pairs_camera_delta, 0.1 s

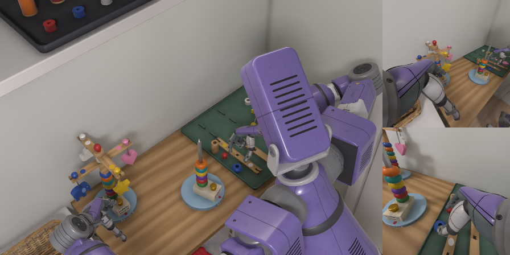R 168 94 1641, -24 86 44, -73 -46 50, 35, tips 15 13 124, 15 81 126, 6 44 74, -10 40 66. L -203 255 1262, 52 45 73, 35 66 -66, 96, tips 15 12 123, 21 -106 124, 4 -106 125, -13 -107 122. Base. Camera 1344, -6 -69 -72

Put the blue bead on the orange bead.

R: position x=+16 y=+2 z=+17 rotation rx=+1.1 ry=+1.5 rz=-0.1 grip=+1 thumb thumb_x=-1 thumb_y=+0 thumb_z=+0 index index_x=+0 index_y=+0 index_z=+0 middle middle_x=+0 middle_y=+0 middle_z=+0 ring ring_x=+0 ring_y=+0 ring_z=+0 | L: position x=+0 y=+0 z=+0 | base forward=+0 left=+0 turn_left=+0.0
